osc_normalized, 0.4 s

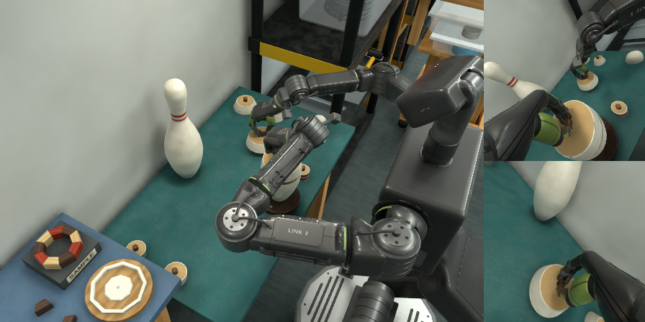R 545 -226 66, -1 0 -100, 96 30 -1, 7, tips 15 35 124, 24 57 125, 7 58 125, -10 43 56, -22 42 51. L 391 -36 202, 3 -3 -100, -90 44 -4, 7, tips 15 -35 124, 24 -58 126, 6 -56 125, -10 -43 56, -22 -42 51. Base. Camera 78 777 1128, 32 -59 -74, -88 -47 -1

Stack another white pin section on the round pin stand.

[0.000, 0.000, 0.000, 0.000, 0.000, 0.000, 1.00, 0.000, 0.000, 0.000, 0.000, 0.000, 0.000, 0.000, 0.000, 0.000, 0.000, 0.000, 0.000, 0.000, 0.000, 0.000, -0.005, 0.004, -0.030, 0.000, 0.000, 0.000, 1.00, 0.000, 0.000, 0.000, 0.000, 0.000, 0.000, 0.000, 0.000, 0.000, 0.000, 0.000, 0.000, 0.000, 0.000, 0.000, 0.000, 0.000, 0.000]
